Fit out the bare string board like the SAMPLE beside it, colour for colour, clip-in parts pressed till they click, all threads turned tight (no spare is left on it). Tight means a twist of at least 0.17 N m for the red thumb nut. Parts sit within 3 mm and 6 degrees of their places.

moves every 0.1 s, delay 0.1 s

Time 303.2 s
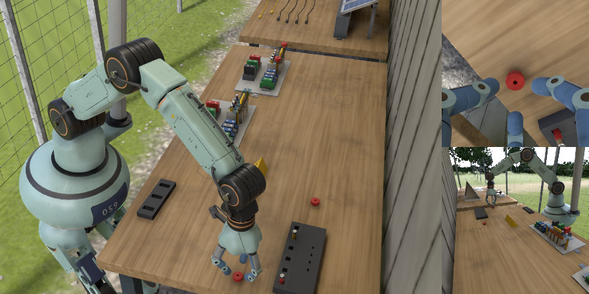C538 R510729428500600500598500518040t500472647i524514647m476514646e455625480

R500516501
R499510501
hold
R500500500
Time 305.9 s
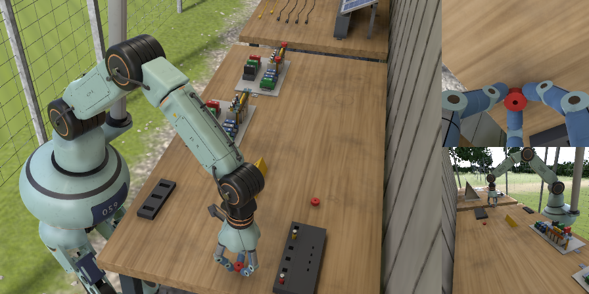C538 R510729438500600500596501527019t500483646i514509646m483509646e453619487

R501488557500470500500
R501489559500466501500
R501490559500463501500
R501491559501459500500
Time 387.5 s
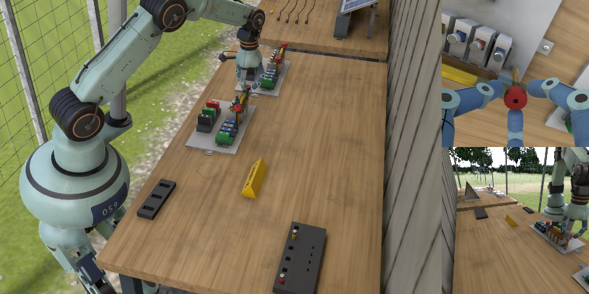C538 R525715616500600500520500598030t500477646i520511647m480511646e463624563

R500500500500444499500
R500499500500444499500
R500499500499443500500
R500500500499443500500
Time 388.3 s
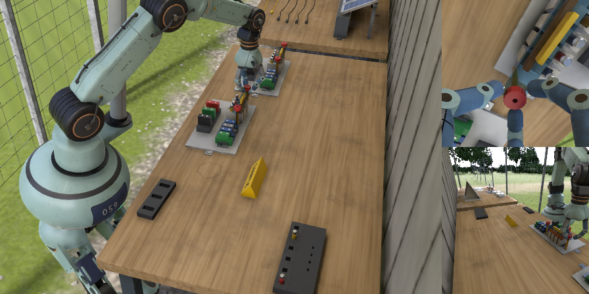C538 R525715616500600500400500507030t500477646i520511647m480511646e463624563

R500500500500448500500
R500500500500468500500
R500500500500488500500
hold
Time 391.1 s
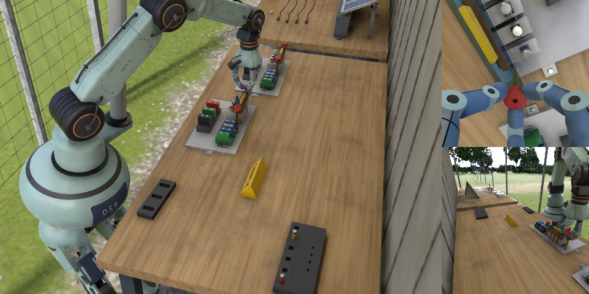C538 R525715616500600500490500600018t500483646i515508646m485509646e463624563

R500499500500556500500
R500499500501556500500
R500500500501554500500
R500499500501546500500
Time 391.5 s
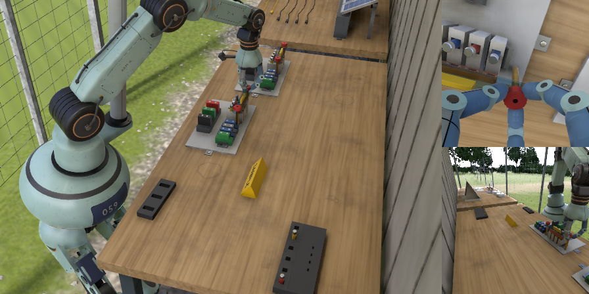C538 R525715616500600500567500574018t500483646i515508646m486509646e463624563

R500499500500538500500t500515493i480490488m518488489
R500499500500535500500t500514493m517488489
R500499500500534500500t500515492i478490487m518487488
R500500500501534500500t500517491i476489485m520485486
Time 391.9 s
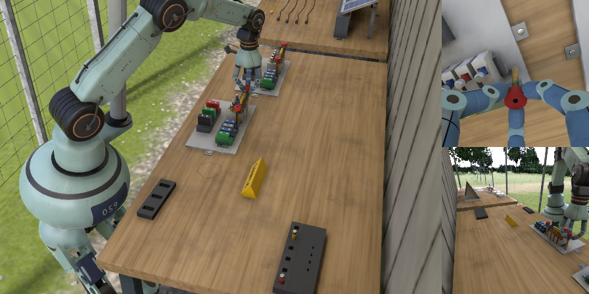C538 R525715616500600500597500524019t500482646i516507646m486510646e463624563

R500500500501532500500t500520489i473489483m522482484
R500499500500524500500t500520489i472490482m522479483
R500499500500516500500i471491482m521478483
R500499500500512500500m520478483
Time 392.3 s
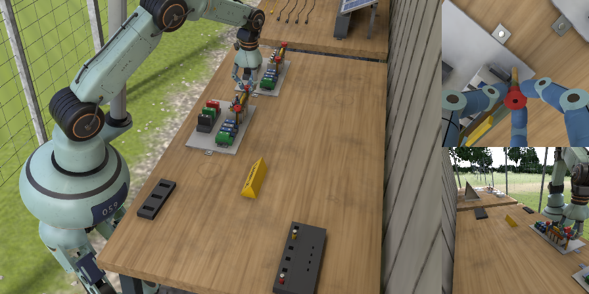C538 R525715616500600500599500484018t500483646i517505646m488512646e463624563

R500500500500496500500i470493482m520477483
hold
hold
hold
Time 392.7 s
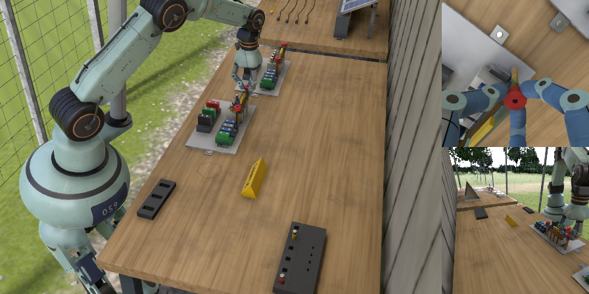C538 R525715616500600500599500485018t500483646i516506646m487511646e463624563

Rt501520489i470493482m520477483
R500500500500501500500
R500500500500502500500
R500500500500503500500
R500500500500504500500
R500500500500504500500t501520489i470493482m520477482
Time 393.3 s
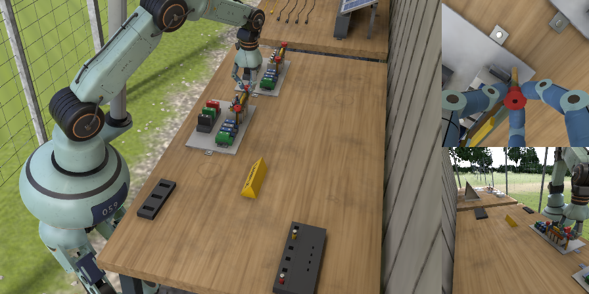C538 R525715617500600500598500482018t500483646i515507646m486510646e463624563

R500500500500503500500
R500500500500503500500
R500500500500504500500
R500500500500504500500
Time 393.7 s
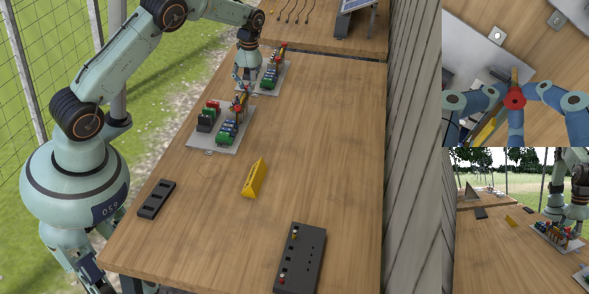C538 R525715617500600500597500477018t500483646i514509646m485509646e463624563

R500500500500504500500
R500500500500504500500
R500500499500503500500
R500500499500503500500
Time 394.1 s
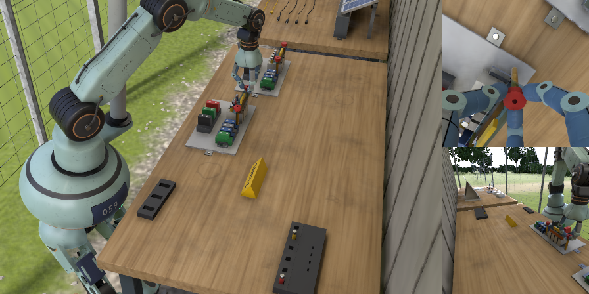C538 R525715617500600500596500473018t500483646i514509646m485508646e463624563

R500500500500504500500
R500500500500504500500
R500500500500504500500t501520489i473490482
R500500500500504500500
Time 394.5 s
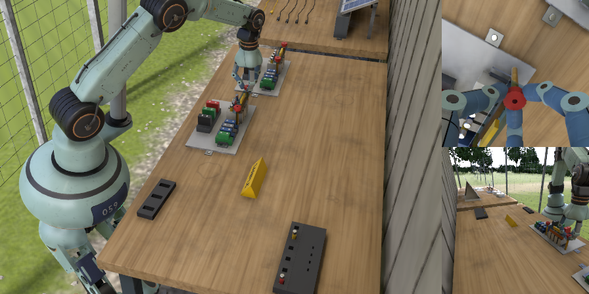C538 R525715617500600500595500469018t500483646i514509646m485508646e463624563

R500500500500504500500
R500500499500504500500
R500500499500503500500
R500500500500503500500t501520489i473490483m522480483
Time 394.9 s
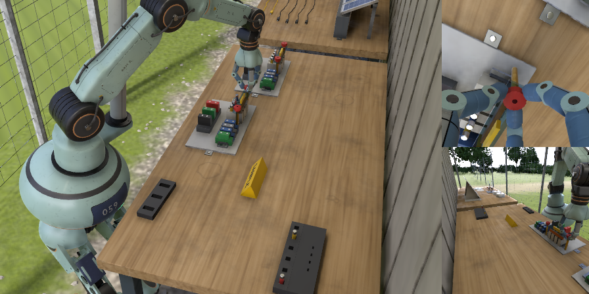C538 R525715617500600500593500464018t500483646i514509646m485508646e463624563

R500500500500504500500
R499500500500504500500
hold
hold
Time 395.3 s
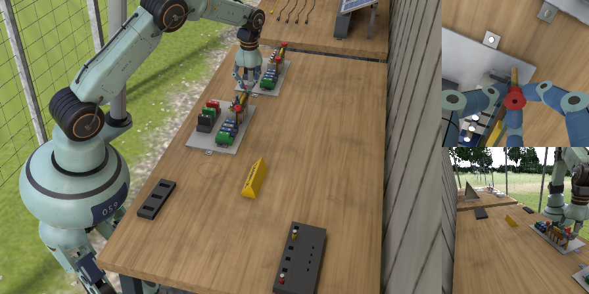C538 R525715617500600500592500460018t500483646i514509646m485508646e463624563

Rt500513494i483493491m515488491
Rt500502499i497499499m503498499
Rt500498500i501501500m499501500
R500500500t500496500i502502500m496501500
Rt500492500i506504500m492503500
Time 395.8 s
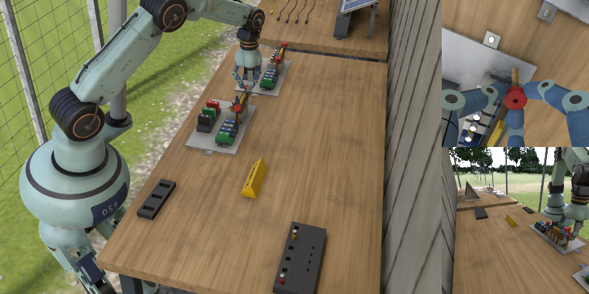C538 R525715616500600500592500460023t500480646i517509647m483510647e463624563

Rt500490500i509506499m489505499
Rt500493500i508505500m493504500
Ri505502500
hold
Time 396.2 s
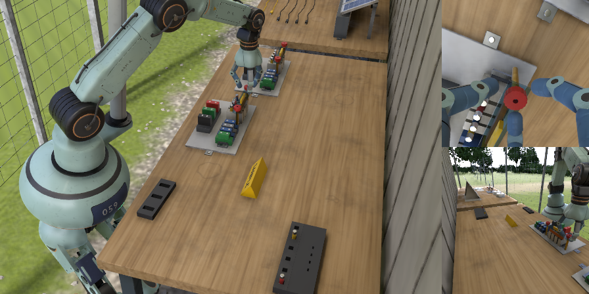C538 R525715616500600500592500460042t500471646i525514646m475514646e463624563

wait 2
R500498500
R500494499
R501486498
R503477493
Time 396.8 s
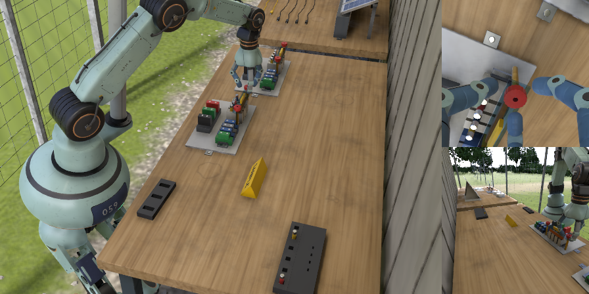C538 R525712616500600500592500460042t500471646i525514646m474514647e462623562

R509466482
R515461468
R519468455
R519475447
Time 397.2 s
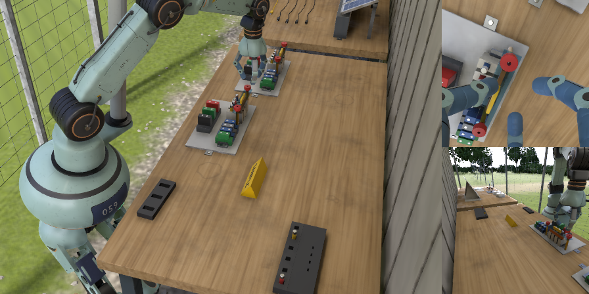C538 R529699606500600500592500460042t500471646i525514646m474514647e461618554

R512479443
R502480441
R492481440
R486483444
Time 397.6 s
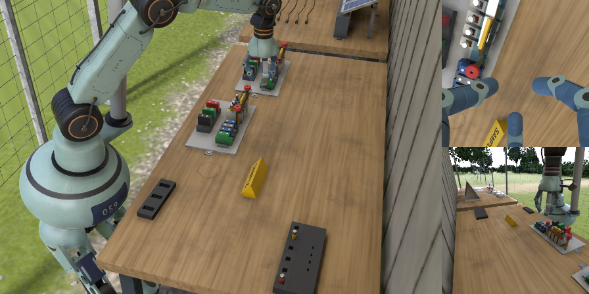C538 R532690581500600500592500460042t500471646i525514646m474514647e455609540

R483485449
R484488458
R489491471
R495495484
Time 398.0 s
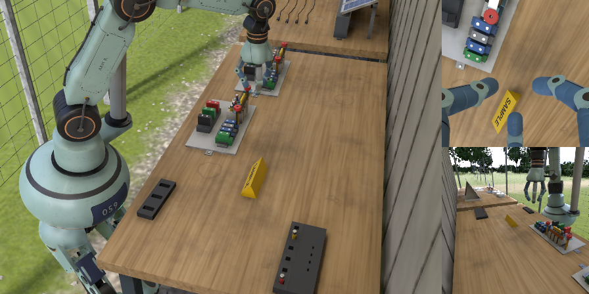C538 R525684561500600501592500460042t500471646i525514646m474514647e445602530

R498499494
R500500499
hold
hold
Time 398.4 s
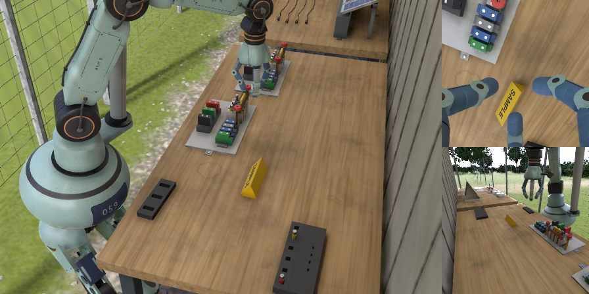C538 R524683558500600500592500460042t500471646i525514646m474514647e444602530

hold
hold
hold
hold
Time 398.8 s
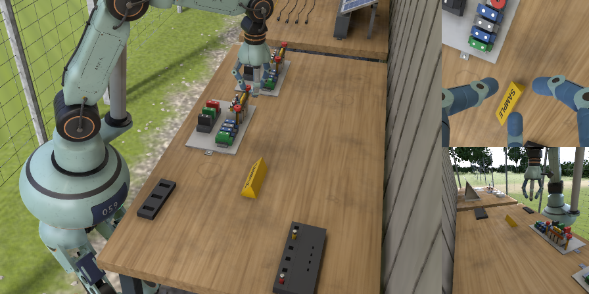C538 R525683558500600500592500460042t500471646i525514646m474514647e444602530

hold
hold
hold
hold
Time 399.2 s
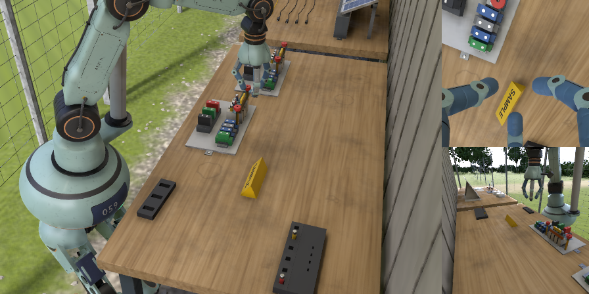C538 R525683558500600500592500460042t500471646i525514646m474514647e444602530

done
